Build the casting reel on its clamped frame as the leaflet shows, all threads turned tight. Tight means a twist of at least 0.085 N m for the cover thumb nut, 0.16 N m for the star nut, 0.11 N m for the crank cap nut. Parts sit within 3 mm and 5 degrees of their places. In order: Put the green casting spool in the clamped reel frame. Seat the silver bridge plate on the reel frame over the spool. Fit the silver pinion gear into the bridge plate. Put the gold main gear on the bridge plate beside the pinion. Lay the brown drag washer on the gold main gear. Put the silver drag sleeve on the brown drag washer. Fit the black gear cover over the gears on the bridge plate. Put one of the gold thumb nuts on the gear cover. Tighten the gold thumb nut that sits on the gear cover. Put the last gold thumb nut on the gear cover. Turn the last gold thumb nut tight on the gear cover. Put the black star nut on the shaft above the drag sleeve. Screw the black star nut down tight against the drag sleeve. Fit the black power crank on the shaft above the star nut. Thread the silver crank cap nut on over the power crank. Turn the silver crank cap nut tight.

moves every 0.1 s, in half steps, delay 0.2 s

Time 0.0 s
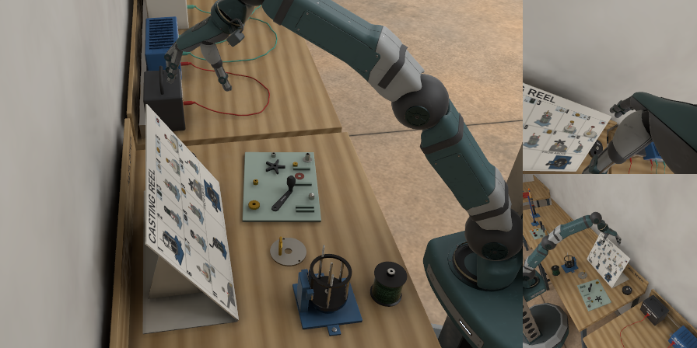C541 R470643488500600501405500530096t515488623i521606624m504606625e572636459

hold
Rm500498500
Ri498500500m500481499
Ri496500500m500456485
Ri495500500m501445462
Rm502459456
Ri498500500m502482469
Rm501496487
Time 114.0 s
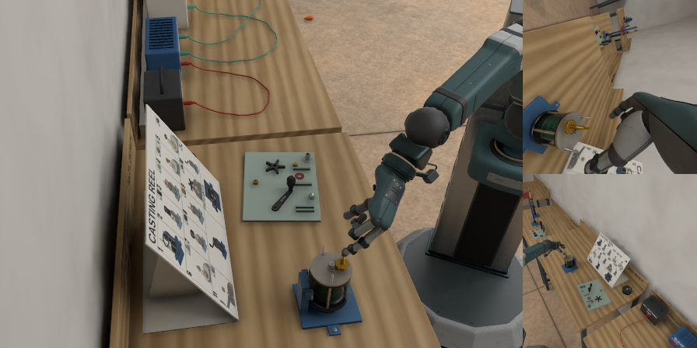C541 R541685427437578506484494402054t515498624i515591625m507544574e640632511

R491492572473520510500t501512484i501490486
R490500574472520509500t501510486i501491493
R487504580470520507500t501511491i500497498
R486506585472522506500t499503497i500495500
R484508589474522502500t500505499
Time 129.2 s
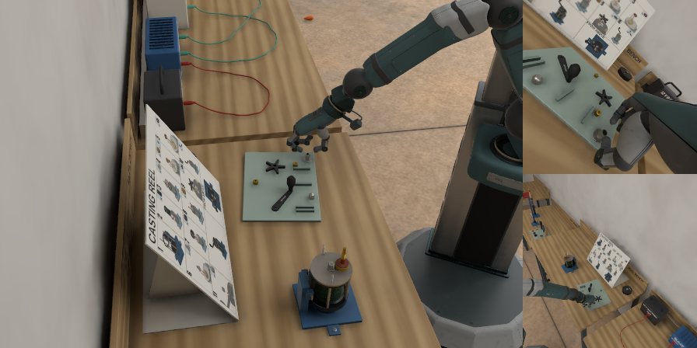C541 R533733540500600500400500501014t517526606i518567607m506543573e635629542

R500508500t500501500i500498500
Rt500502501
Rt500501499i500498499
Rt500499500i500500501
Rt500501499i500498499m500500499
Rt500504500i500495500m500500501
hold
Ri500496501
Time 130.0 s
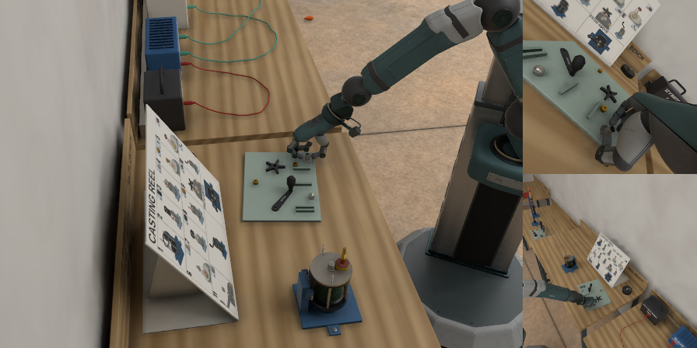C541 R533737540500600500400500501010t517529606i517565608m506543574e632630542

Rt500502500i500495500
Rt500502500i500495500
Rt501502500i501495500
Rt500499499i500499499m500501500
Rt501502498i501498497m500500498
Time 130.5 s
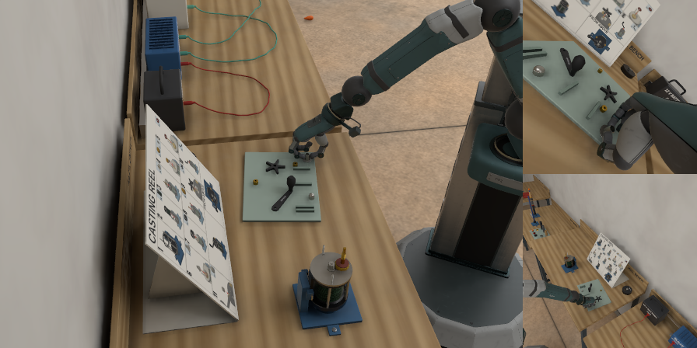C541 R533737540500600500400500501002t517533606i518558608m506543574e632630542

R500498500t500503498i500497497m500500497
R502482499t500504499m500500497
R500460497500500503500i501496499m500500497
R502436489499498506500m500500497
R505420479500496510500t500503499m500500497
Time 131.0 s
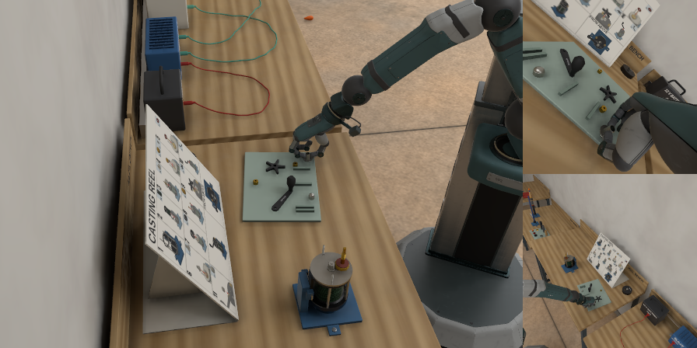C541 R533735540500600500400500501001t518534605i519557607m506543572e633630542

R506414461500492517500t500504498i500495498m500500497
R508416444499488526500
R509424428498486531500m500500497
R510436420498484531500
R511444414495482531500m500500497
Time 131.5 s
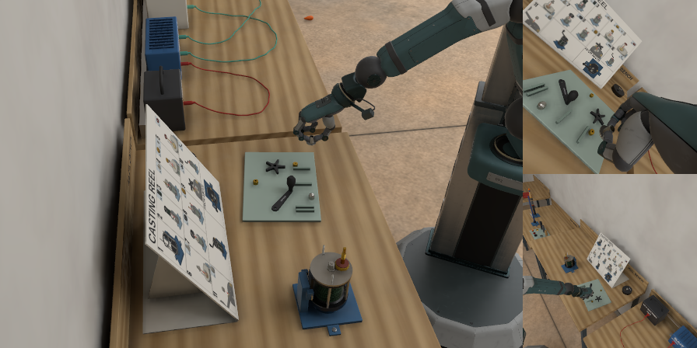C541 R533715532486599499401486496001t518534606i518557608m506543567e646624541

R511450407495482531500
R512456402493480528500
R509462398493480525500t500504499m500501499
R508466397494480519500
R510468396495480514500
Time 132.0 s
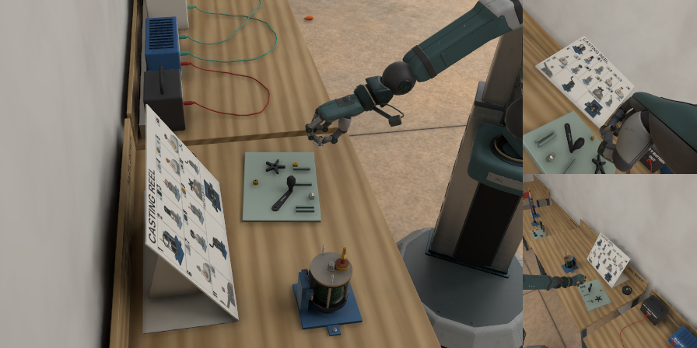C541 R535699509459591492411459481001t518534606i518557608m506543564e657621538

R509472394496480508500
R507474392497480502500
R508478390499480496500
R508482390503480490500
R505484389508482484500
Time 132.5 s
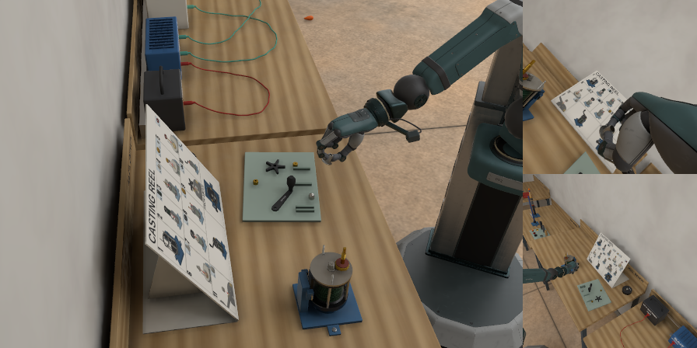C541 R537690481452586480421448467001t517534606i518557608m506544563e656621535

R505486389510482480500
R503490390515482476500
R504492395517484472500
R503498400517486472500
R504502408518488474500
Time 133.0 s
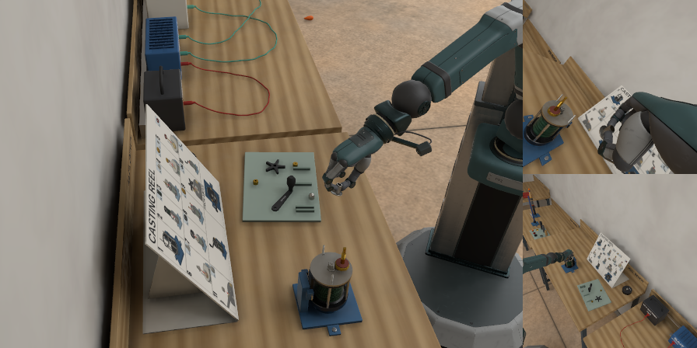C541 R538687452470593481421464450001t517534606i518557608m506544563e647625525

R502508416520488473500
R502516426519490476500
R503526450512494483500
R503530473506498491500
R502518489
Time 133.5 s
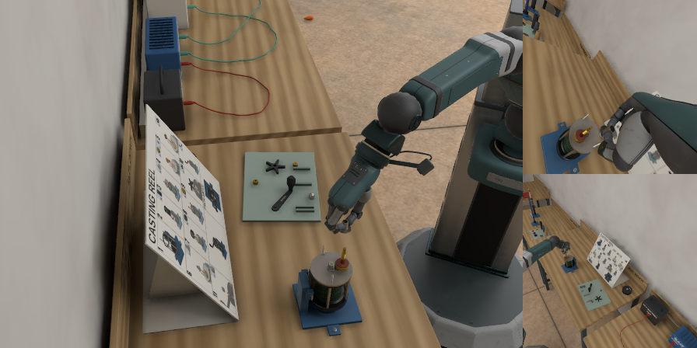C541 R539689429496600497422495437001t517534606i518557608m506544563e631640507

hold
R502500499
hold
hold
hold
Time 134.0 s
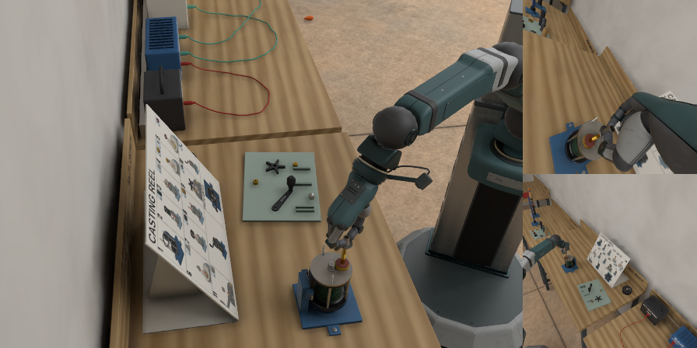C541 R540693426500600500423500436001t517534606i518557608m506544563e628644504

R500502500498498504500
R500506500496496508500
R501506502496496511500
R501506502496496508500
R500512500498498504500
R500522500
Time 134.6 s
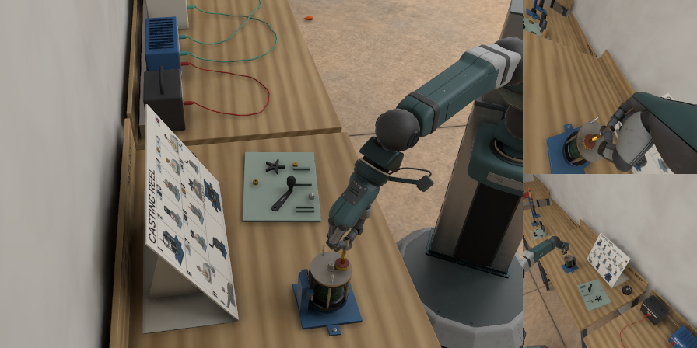C541 R540694426495600498424495435001t517534606i518557608m506544563e630641505

R498524501
R498522501
R500522500
R500524500
R500524500
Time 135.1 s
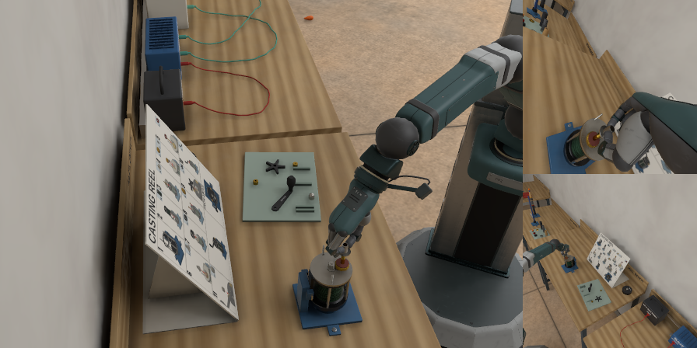C541 R540699426493600497425493434001t517534606i518557608m506544563e630641506

R500524500
R500520500
R500516500
hold
hold
